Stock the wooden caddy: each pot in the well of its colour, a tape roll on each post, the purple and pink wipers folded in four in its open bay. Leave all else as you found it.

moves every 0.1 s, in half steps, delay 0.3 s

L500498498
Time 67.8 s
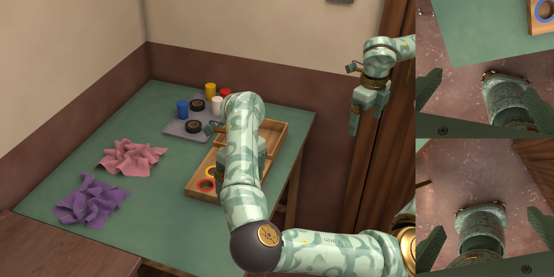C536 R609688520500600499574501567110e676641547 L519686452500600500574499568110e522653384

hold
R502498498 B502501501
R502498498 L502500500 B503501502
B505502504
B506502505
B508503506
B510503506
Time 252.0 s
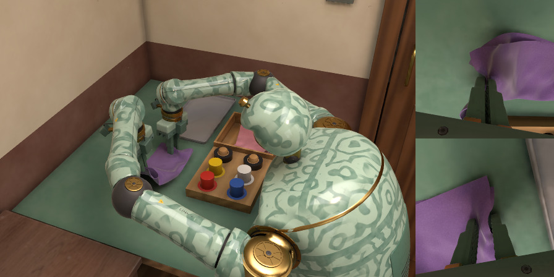C536 R471739559497600494554506584016e543685575 L450720513506599511545487588003e460675437

hold
L500500500
hold
hold
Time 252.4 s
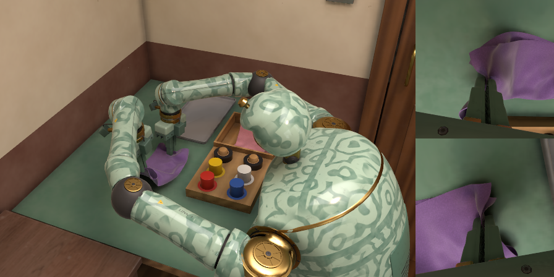C536 R469739557496600493554508584003e542686574 L450720513506599511545487588003e460675437

hold
R499482496500496500500
R496462491498494502500
R495436487497490504500
R497422487495490503500
R498426489498490502500
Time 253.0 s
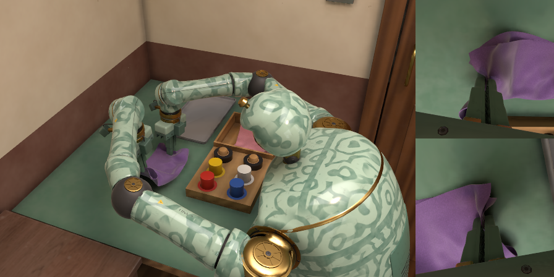C536 R469737557496600492552509585003e542684574 L450720513506599511545487588003e460675437

R498444491498492502500
R499470496
R500488498
hold
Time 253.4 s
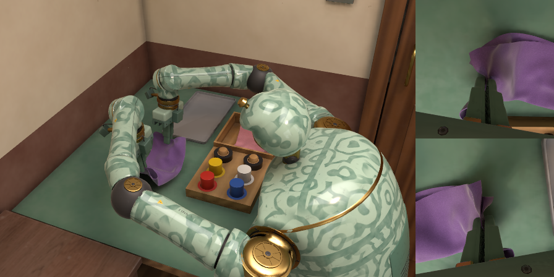C536 R468723554495599489546512588003e541677573 L450720513506599511545487588003e460675437

hold
hold
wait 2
R494472507500494502500 L499476506504494501500
R484442517499488506500 L497450516506488501500
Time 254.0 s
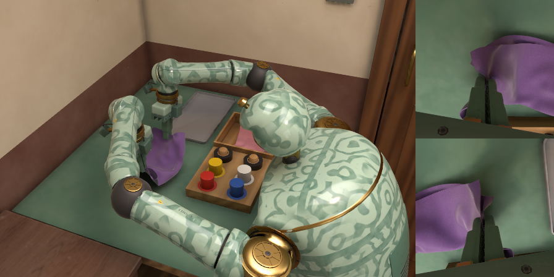C536 R468720554494599489545513588003e541677572 L450720513506599511545487588003e460675437

R474418527500484510500 L495430525510482502500
R466416536500480512500 L493426535511476504500
R456428546499478514500 L489438543513474505500
R450446553499478516500 L488452547515472505500
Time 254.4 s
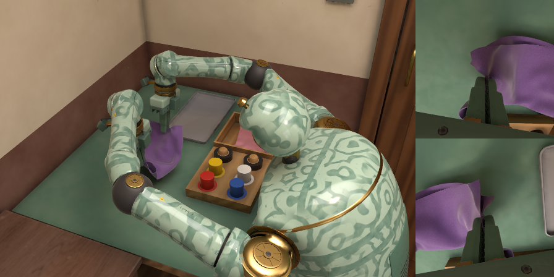C536 R464710557491599487538515591003e539673570 L449711516505599515538484591003e462670439

R453462551501480515500 L487468544515474505500
R460476543501482513500 L488476538511480504500
R477488524 L496488522508488502500
R492496509 L500494508
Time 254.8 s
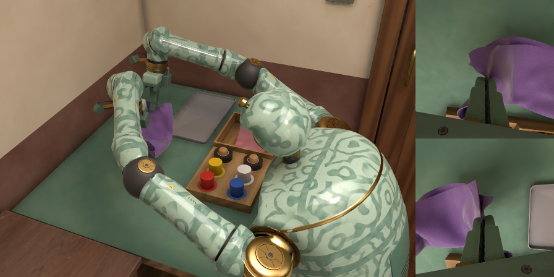C536 R455698567484597483522520596003e530669561 L446701525498597525521476595003e467665444

hold
hold
hold
hold
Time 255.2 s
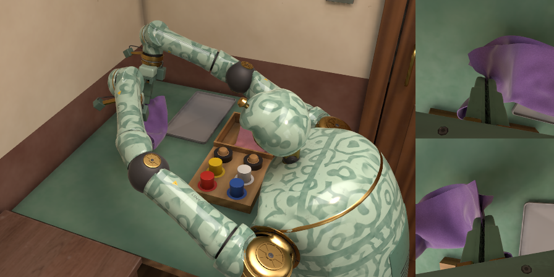C536 R452697570482597483517520597003e526668556 L445699528496596528516473595003e469665446

hold
B500500499
B498500490
B495500475
B491499458
B488499444
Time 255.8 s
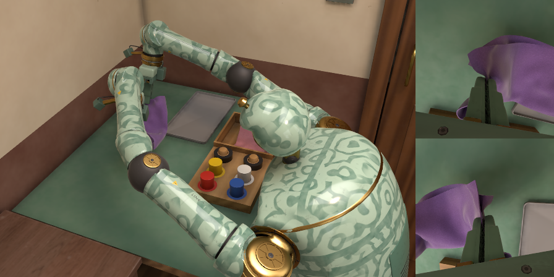C536 R453697571482597483518520596003e526668556 L446699528496596528517473595003e469665446

L504498501 B487499436
B486499434
B487499437
B489500448
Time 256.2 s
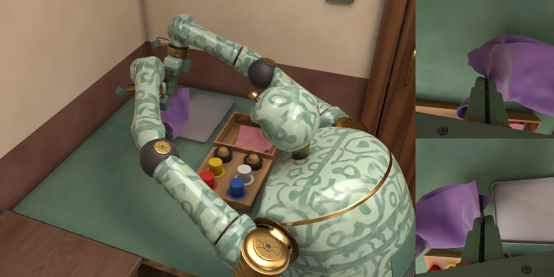C536 R475697586480597486530520593003e543668561 L463699545500596528529473592003e474665458

B492500462
B496500481
hold
hold
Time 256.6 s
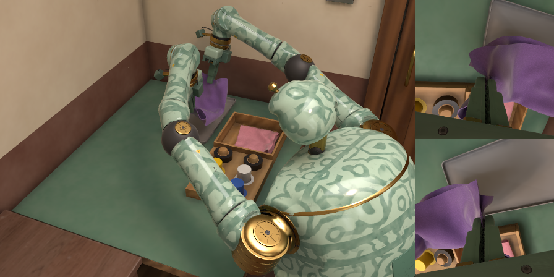C536 R508697602477597489546520587003e574668566 L488699563504596528544473585003e486665478

hold
hold
hold
hold
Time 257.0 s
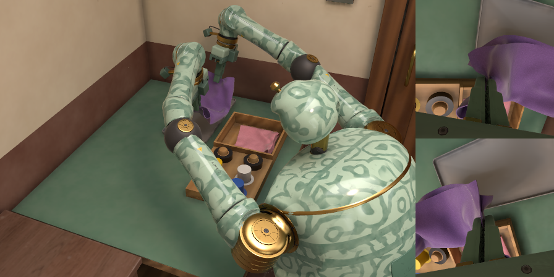C536 R509697602478597490547520586003e575668566 L490699564505596528545473585003e486665479

hold
R518502512502494502500 L531504500499496494500
R534506521503490505500 L561510501498492489500
R551508521501490504500 L584518501498492489500
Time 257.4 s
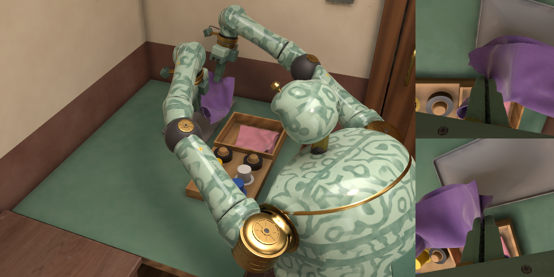C536 R509697602478597490547520586003e575668566 L490699564505596528545473585003e486665479

R560508508502492502500 L587520496498494491500
R563508493498494500500 L584524491499496494500
R567510481497496495500 L582526489
R568510475495498493500 L578530488
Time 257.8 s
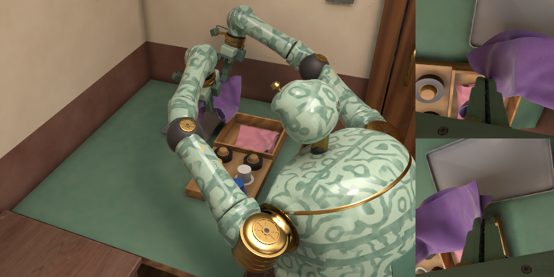C536 R517699606476597490541520589003e582670570 L502702565509596527539471587003e487666480

R569510474496498491500 L576530489
R565512475498498491500 L571534490
R555516479498498489500 L564540495
R543516482500498488500 L551544498
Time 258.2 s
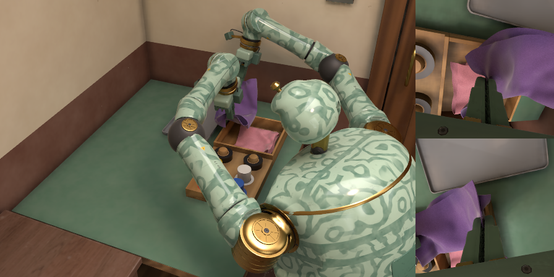C536 R532701602480597488539519590003e603674577 L521709563511596528538470588003e489666481

R529516488500498488500 L536546501
R520516490502498488500 L528546504
R516518493504498489500 L523548507
R513518495504500489500 L521548508500500500500
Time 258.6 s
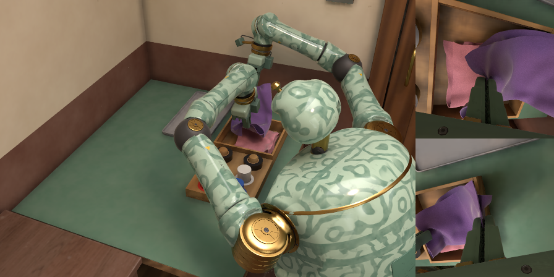C536 R541704599486598488539517591003e610675578 L531717563511596527538470588003e491668483

R513516495504500491500 L519544508
L509526504
R503502496501500496500 L504508501
R500498498500500498500
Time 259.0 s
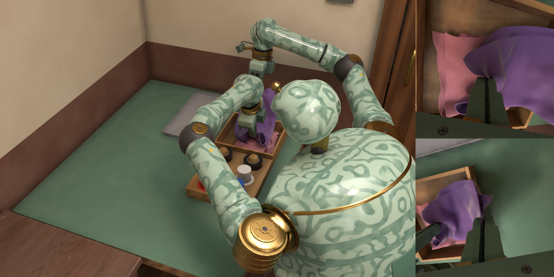C536 R544708597494599490540512591003e611675579 L535727564511596527538471588003e494674486

hold
hold
hold
L500498500500500500519
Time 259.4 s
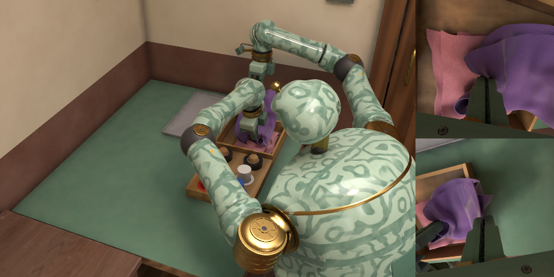C536 R544709597496600491539510591003e611675579 L536730565511596527538471588003e495676487

hold
hold
hold
hold
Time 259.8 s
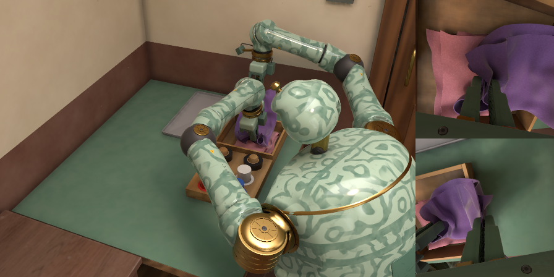C536 R544709597496600491539510591003e611675579 L536729565511596527538471588021e495676487

hold
L500498498
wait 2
L492482480
R500500498 L483462462
R497498493502502498500 L476436456
R497496487504508499500 L471420461498504502500e474448468
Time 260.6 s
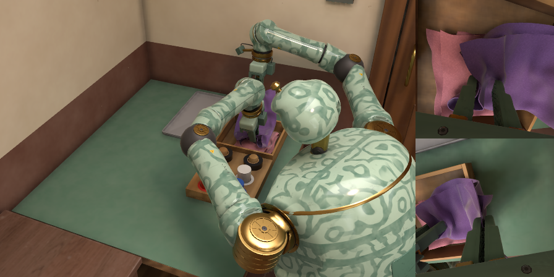C536 R544709597496600491539510591003e611675579 L536729565511596527538471588022e495676487

R491496476507516497500 L455430462495508505500e473452464
R487496465509524494500 L440452457494510507500
R483494456512528492500 L428464454492512507500
R481494455512528492500 L424468453492512509540
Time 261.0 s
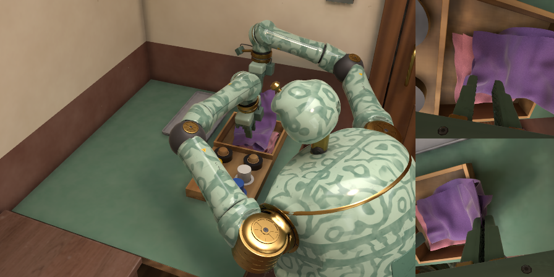C536 R544709596497600492541508591003e611675578 L532718557511596527539471587022e488668481

R482498457512524492500 L426472452492512509540
R484502458510518492500 L427478448494512509540
R484506458510512490500 L426482446494512507540
R486510460510508490500 L426486444494510507533
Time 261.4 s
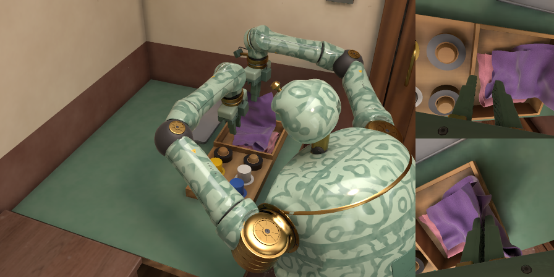C536 R540708587501600502559498580003e608669577 L516709547507597522548477585052e478662471

R485514462510506490500 L428490444492510507500
R485514464510506492500 L430492443492510509500
R485516464510502492500 L430492443494510509500
R487518465510500492500 L430490443494510507500
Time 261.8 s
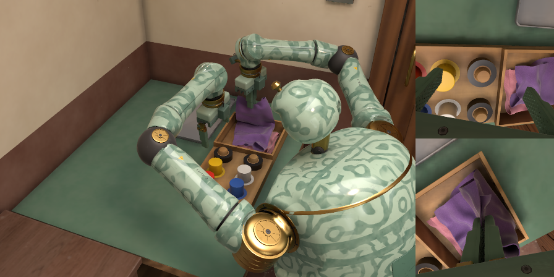C536 R537710580508599508565488575003e604666575 L503706538505598518554482582110e471661462

R489522465510496492500 L430490443494510507500
R489526467508492493500 L432490445494510507500
R490530471507488495500 L434490445494510507500
R491534474507484495500 L434488445492510507500
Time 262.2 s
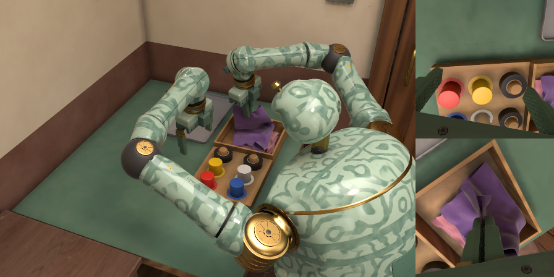C536 R533714572515598517565478572003e596663573 L487704525500599514562489578110e462661448

R491536474507482495500 L434488445492510507500
R491534474505482495500 L435488448494508507500
R491530476505484497500 L440488453496508507500e484512458
R492526480505486497500 L451490459497506505500
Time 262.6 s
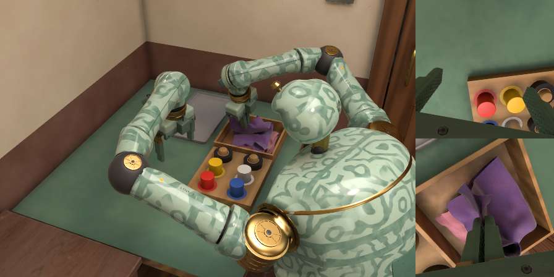C536 R531720567517596522559472576003e592665572 L474703515497599511567494574110e459661440

R496516489 L470494475497504504500
L490496490
R502498498
hold
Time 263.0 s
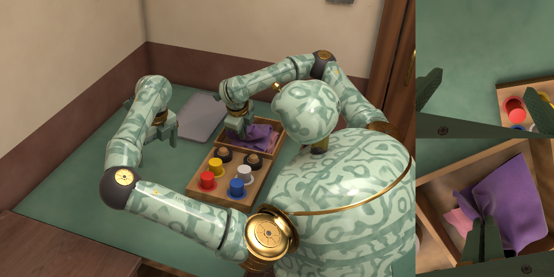C536 R529727562517594528548467581003e587668572 L461701504494599508571499570110e456663430

hold
hold
R500498500502498500500
R500498500502498500519
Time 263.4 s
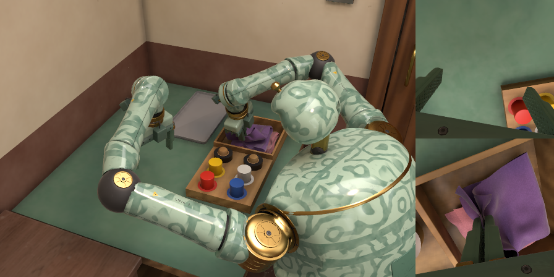C536 R529727562517594528548467581003e587668572 L461701503493599507571500570110e456663430

R500498498500500500500
hold
hold
hold
hold
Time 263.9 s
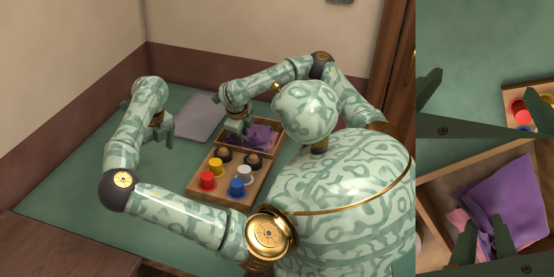C536 R529727562517594529547467582022e587668571 L461701503493599507571500570110e456663430

R500498498498500502500
R499498496493500503500
R500496492491500504500
R500496492489500504500
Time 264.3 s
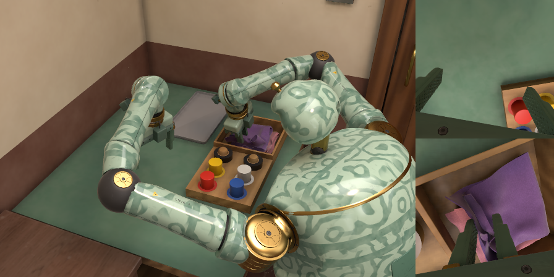C536 R529727562517594529547467582022e587668571 L461701503493599507571500570110e456663430

R500496492489500506500
R498494491489500506500
R498480491491500504500
R498458491
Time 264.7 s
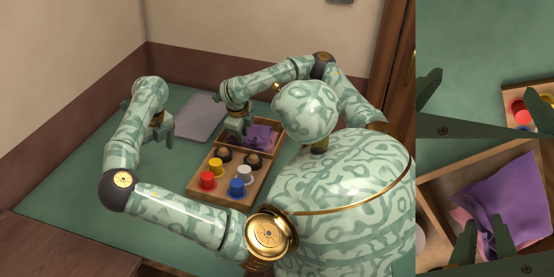C536 R528727560514597522548474584022e589670573 L461701503493599507571500570110e456663430

R500442492498500502500e502468490
R499438494e499466487
R501454496e498474489
R501476496
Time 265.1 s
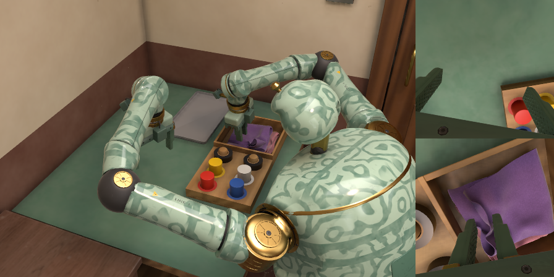C536 R528721559511598517549480585022e590666572 L461701504493599507571500570110e456663430

hold
hold
hold
R490478516499502504500
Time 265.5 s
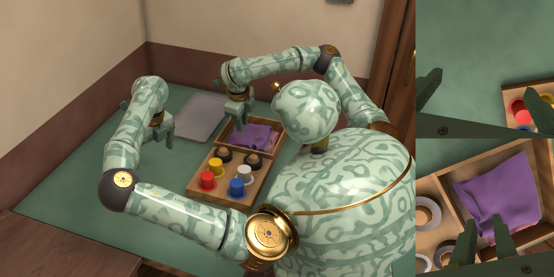C536 R528713558511598516549480585022e590663571 L461700503493599507571500570110e456662430

R480458535498504508540
R472446555499506514540
R467446571499508516540
R462454586499510516540
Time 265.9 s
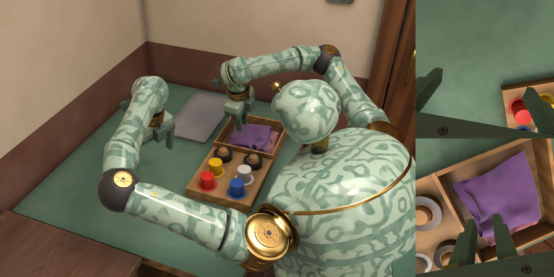C536 R526711560510598516550482585022e590662570 L461701503493599507571500570110e456663430

R458466591499508516536
R457476597499508516500
R457480597501508516500
R459482598501508516500
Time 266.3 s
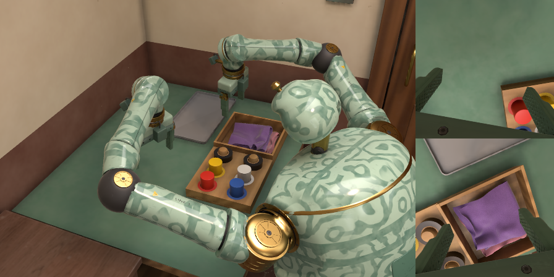C536 R520702573501599514556488582101e590661570 L461701503493599507571500570110e456663430

R460484594501508516500
R467488579501506515500
R475490560502504511500
R485494534
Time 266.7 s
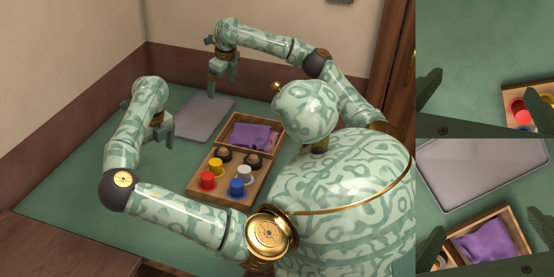C536 R511697596490599512562496578110e580666567 L461701503493599507571500570110e456663430

hold
hold
hold
hold
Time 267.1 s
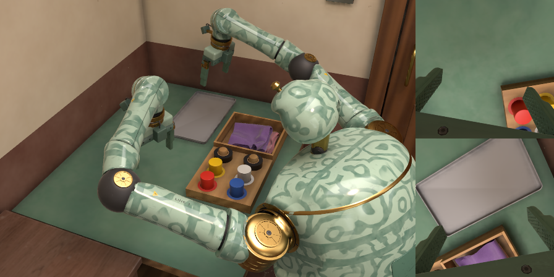C536 R507696606485598512564500577110e572666563 L461701503493599507571500570110e456663430

hold
hold
hold
hold
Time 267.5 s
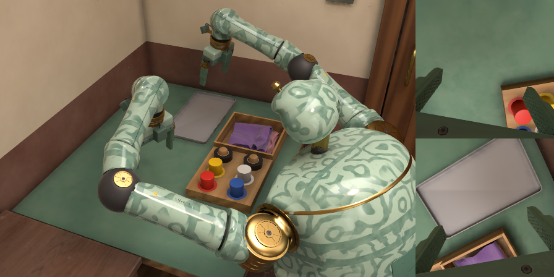C536 R506696606485598513564500577110e572666563 L461701504493599507571500570110e456663430

hold
hold
hold
hold
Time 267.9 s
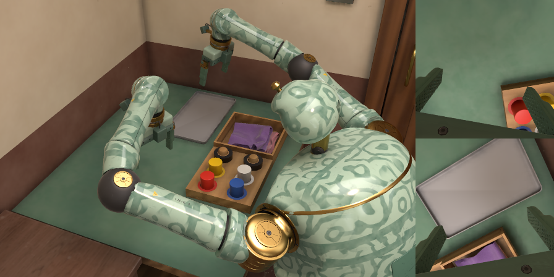C536 R506696606485598513564500577110e573666563 L461701504493599507571500570110e456663430

hold
hold
hold
hold
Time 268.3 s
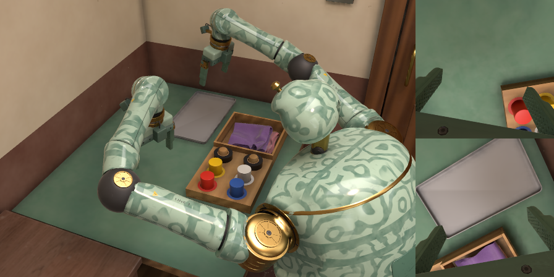C536 R506696606485598513564500577110e573666563 L461701504493599507571500570110e456663430

done
